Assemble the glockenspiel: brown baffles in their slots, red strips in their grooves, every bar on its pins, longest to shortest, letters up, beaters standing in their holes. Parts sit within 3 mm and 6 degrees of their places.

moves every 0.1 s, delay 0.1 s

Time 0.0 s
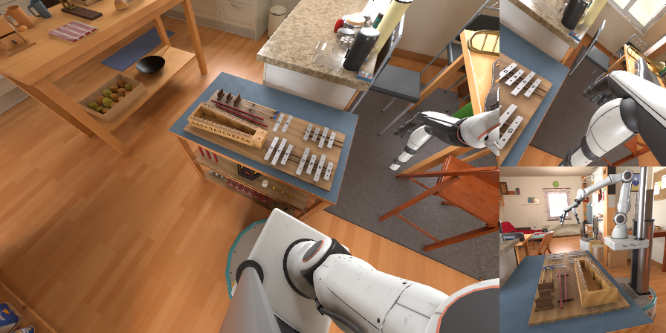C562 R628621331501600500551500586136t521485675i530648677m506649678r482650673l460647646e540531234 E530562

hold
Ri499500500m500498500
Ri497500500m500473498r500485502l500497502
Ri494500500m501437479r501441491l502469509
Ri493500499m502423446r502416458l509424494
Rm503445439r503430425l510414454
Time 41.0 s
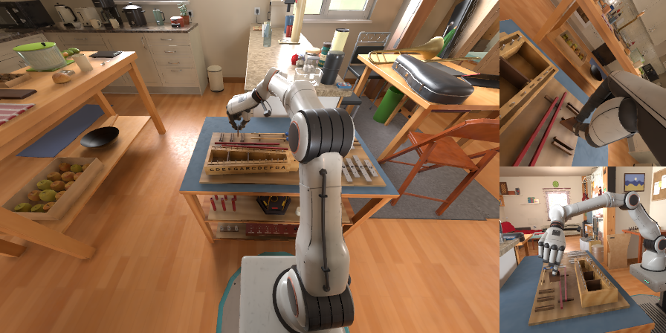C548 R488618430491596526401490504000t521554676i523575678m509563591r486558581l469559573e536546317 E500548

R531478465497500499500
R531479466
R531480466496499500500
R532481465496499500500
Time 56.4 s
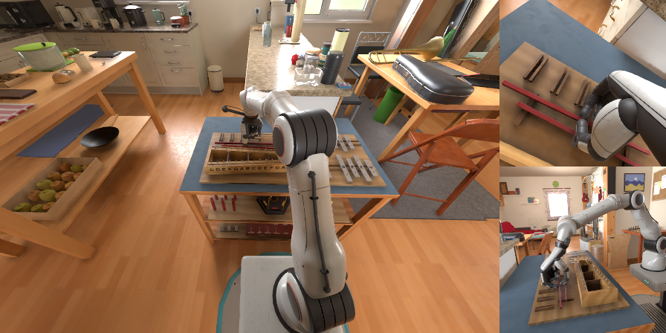C548 R496644427491596473509528595000t525554654i526579657m509561602r486557591l470556582e527546316 E500548

Rm500500495r500500496l501501496
Rt500503499i501496498r500500496
Rm500500496r500501496l500501497
hold
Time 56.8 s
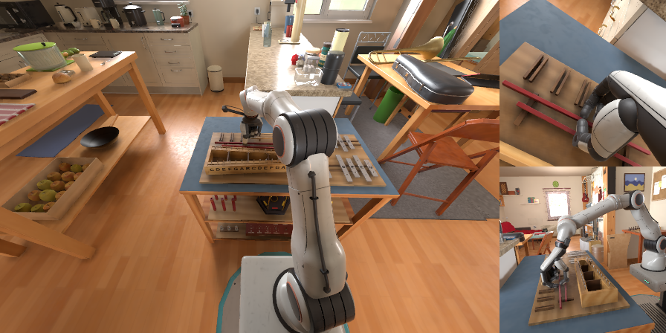C548 R496644427491596473509528595000t525554654i526579656m509561597r486557586l470557578e527546316 E500548

Rm500501497r499501497l500501498
hold
R500496499m500501498r499502498l500501499
R500492498
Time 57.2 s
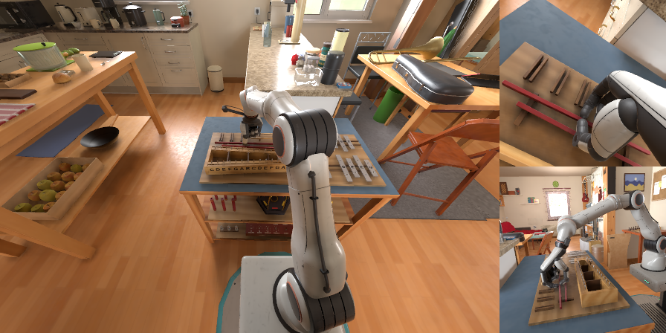C548 R496644427491596472509528595000t525554654i526579656m509562593r486558583l469558575e527546316 E500548

R501486494502500500500
R502481488503501500500
R503475480504501500500
R503473474504502500500
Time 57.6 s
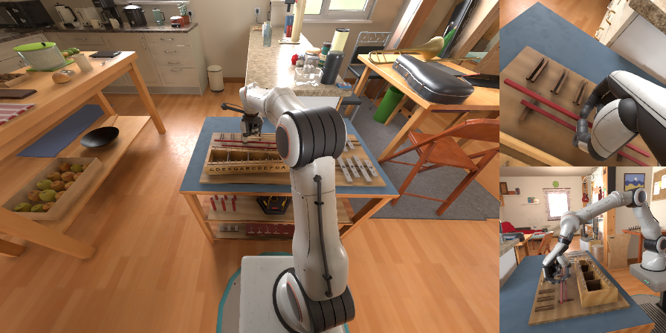C548 R496638424491597476510525596000t525554654i526579656m509563593r486560583l469559575e528543311 E500548

R503470467505503500500
R503470464506502500500
R504476467505502499500
R503485471504502499500
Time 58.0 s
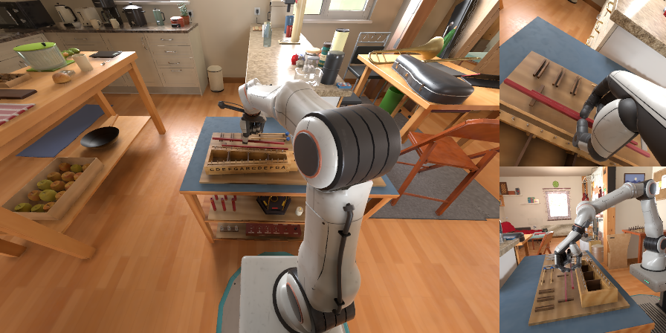C548 R498625410490598485514516598000t525554654i526578656m509563593r486560583l469559575e532532293 E500548

R502496480502501499500
R502503489501501500500
R501504495
hold
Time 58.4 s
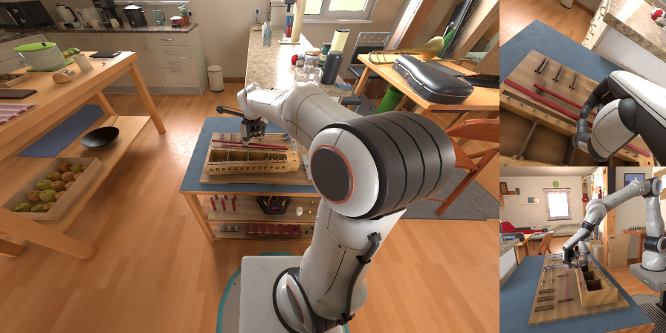C549 R496630403490599490517512598000t525554654i526578656m509563593r486560583l469559575e531534282 E500548

hold
hold
hold
R501500499501499499500
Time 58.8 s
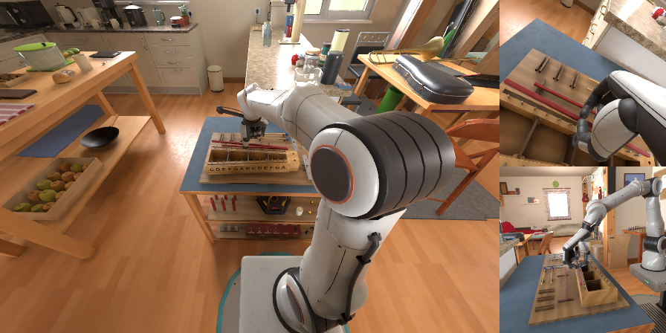C548 R498625403490599489516512598000t525554654i526578656m509563593r486560583l469559575e534529282 E500548

R500502498503498498500
R500502498504499497500
R501502498504499497500
R501502498505499498500
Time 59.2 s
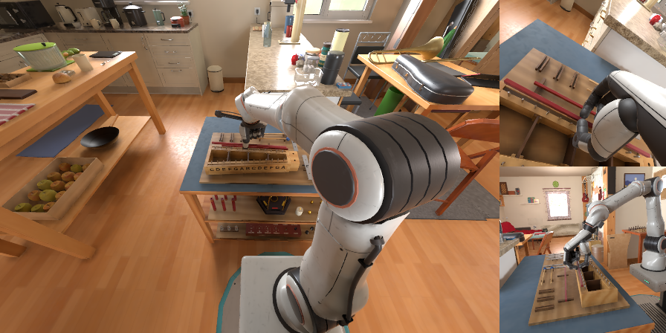C548 R498626403494600493515508599000t525554654i526578656m509563593r486560583l469559575e534528281 E500548

R500502498505499498500
R500503498
R501504498
R501504499
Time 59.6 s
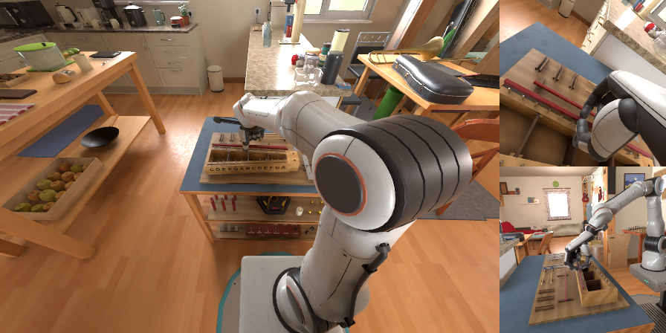C549 R496633403496600498514503599000t525554654i526578656m509563593r486560583l469559575e531534278 E500548

R501503500
R500503499
R501503499
R501502499500499500500
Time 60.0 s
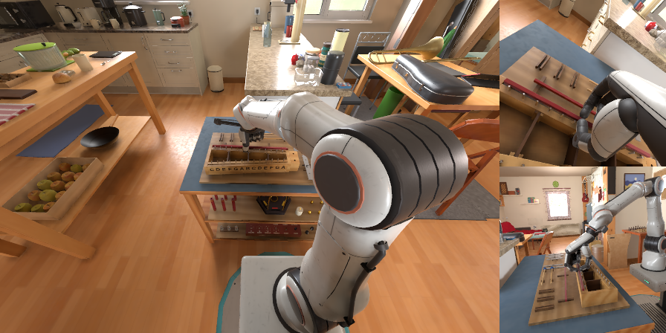C548 R498629403496600498513503599000t525554654i526578656m509563593r486560583l469559575e534528279 E500548

hold
R500500499500499500500
R500500499500498500500i501495497l501500499
R501501499500499501500
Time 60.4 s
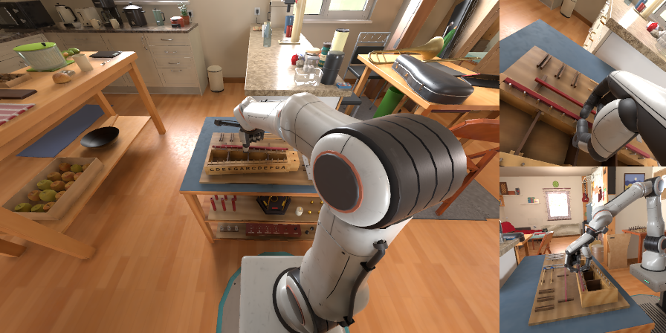C548 R498630403497600498512503599000t525554654i526578656m509563593r486560583l469559575e534528280 E500548

R501501500
R501501500
R501501499500501501500
R501501499
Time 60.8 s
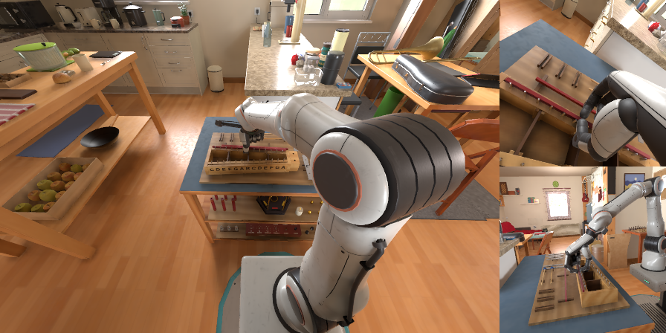C548 R498631403496600497511503599000t525554654i526578656m509563593r486560582l469559574e534528280 E500548

R501501499501500501500
R501501499
R501501499500500501500t501504499m500501499r500501499
R501502499500500502500
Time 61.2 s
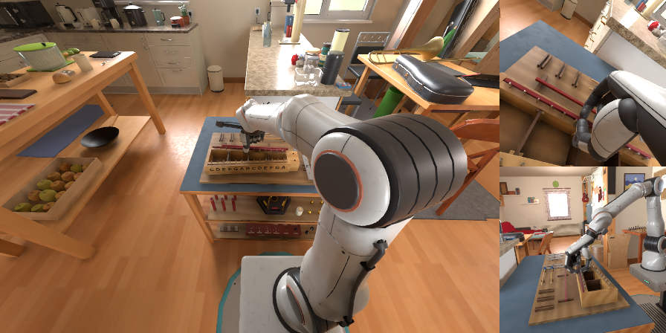C548 R498631403494600498512503599000t525554654i526578656m509563593r486560582l469559574e535528280 E500548

R501502499t501505498i501494497m500501498r500501498l500500499
R501499499500500500500
hold
hold
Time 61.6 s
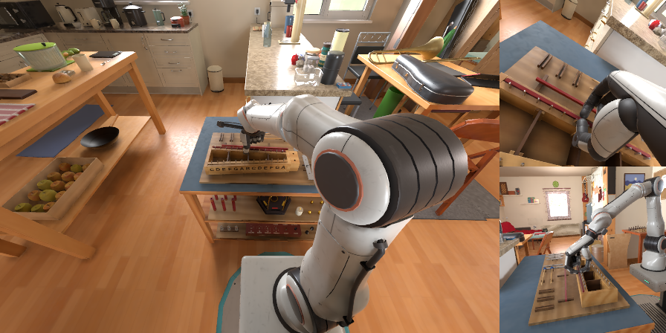C548 R498632403493600498512503599000t525554654i527578656m509564590r486561581l469559573e535528280 E500548

Rm500500499r500501498l500501499
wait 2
Rm500500499
Rt500502499i500497499
Rt500499500i500501500m500500501
Rm500500501
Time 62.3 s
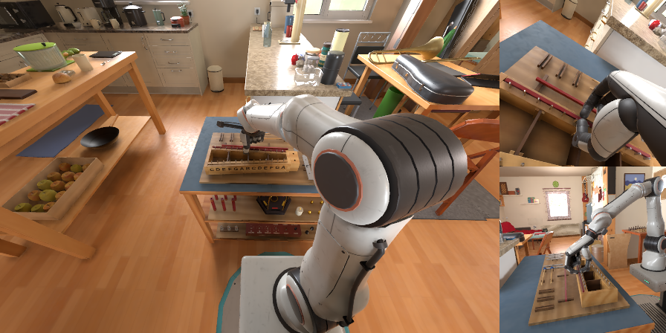C548 R498632403493600498512503599000t525554654i526578656m509564589r486561579l468560572e535528280 E500548

Rt500498500i500502500
Rt500497500i500503500
Rt500496500i499505500
Rt500493500i499510500m500498507r500498506l501498505
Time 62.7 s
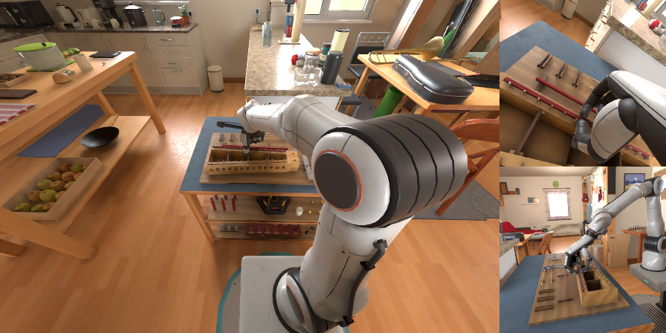C548 R498632403493600498512503599000t525552654i526581656m509564590r486561579l468560572e535528280 E500548

Ri498509500m500498510r500498505l500498504
Ri499507500m500498511r500497509l501497508
Ri500501500m499500508r500500505l500500505
Ri500498500m499500505r499501505l500501504
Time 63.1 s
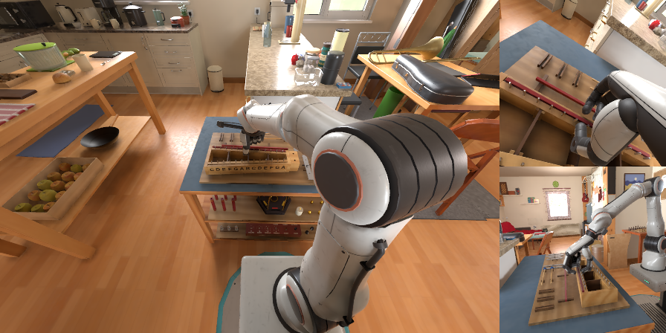C548 R498632403493600498512503599009t525546654i525591656m509561601r486558587l469556579e535528280 E500548

Rr500500503l501500502
R500496499m500500502r500500503l501500502
R500493499i500499500r500499502
R501489499r500499502l500499502
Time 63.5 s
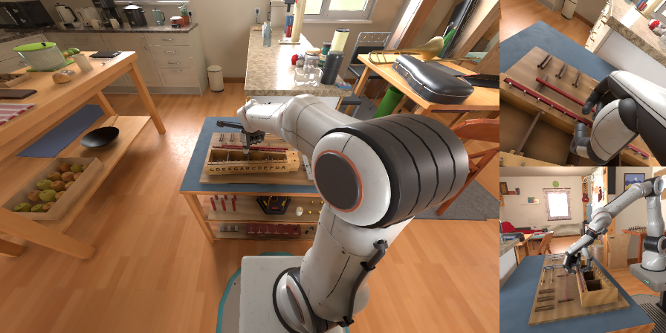C548 R498631403493600498512503599009t525545654i525589656m509561605r486559591l469557582e535528280 E500548

R501487500
R501489500r500499501l501499501
Rr500499501l501499501
hold
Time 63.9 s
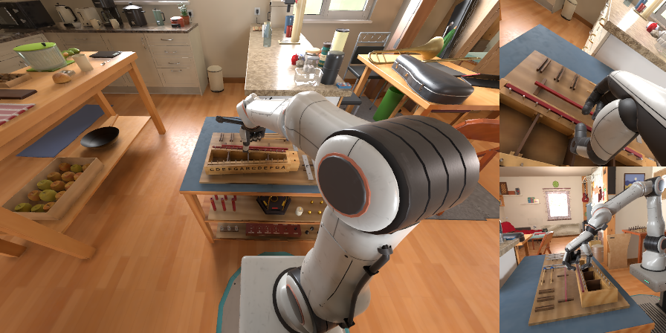C549 R496632403493600498512503599009t525545654i525589656m509561605r486558593l469556584e532533278 E500548

hold
R501494503499500500500t500503500i500497500
R504489508497501500500t500504500i501495500
R508490516493501501500t499500500i500499500
R511496524490501502500t500503498i500496498m500501499r500500499l500501499
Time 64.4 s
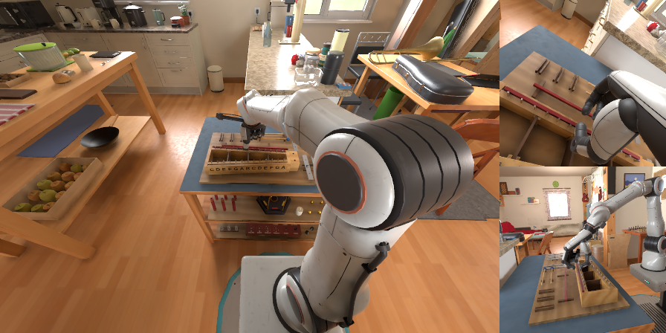C549 R496630404493600496513505599005t525547654i525587656m509561605r486557594l470555585e532534279 E500548

R514509531488502502500t500500501i500498500m500501500r500501500l501500500
R515522532488502502500t500501499i500497499r500500499
R512530525490501501500t501506498i501493498m500500497r500500497l500500497
R507530515494501501500t500501500i500499500m500500501r500499500l500501500
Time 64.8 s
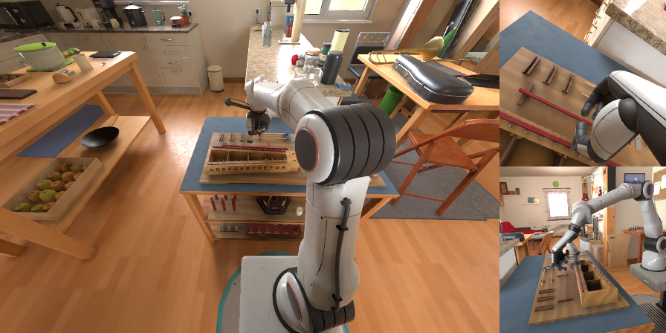C548 R504628416490597478514523596003t524548654i525584656m509562605r486557594l470555585e533535299 E500548

R503523506t501504499i501496499m500500498r500500498l500501498
R502515501t499497502i499503502m500500503r500500502l500500502
R501507498
hold
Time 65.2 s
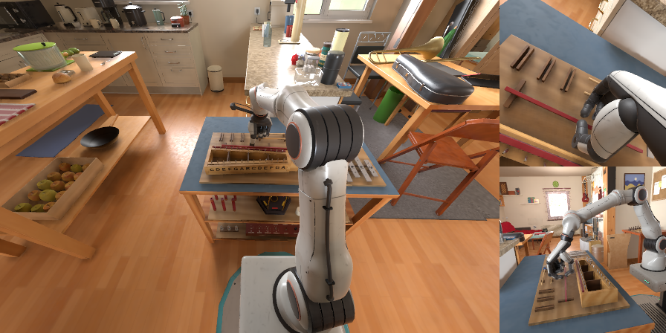C548 R506639420489596472515529595000t525552653i526581655m509562603r486557592l470556583e532540307 E500548

Ri500501500
hold
hold
R500501500
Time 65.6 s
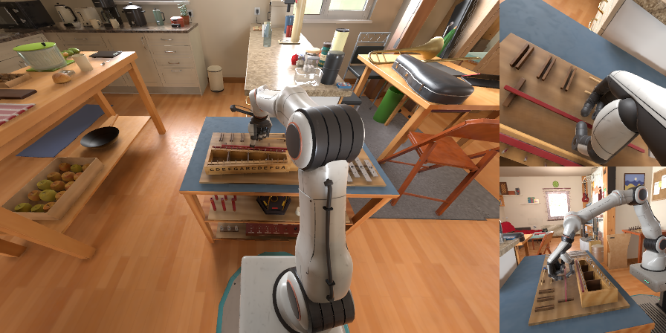C548 R506640420489596473515528595003t524549655i526584657m509562606r486557594l469556585e532539307 E500548

R500503500
R501504499
R501504499
R501504500
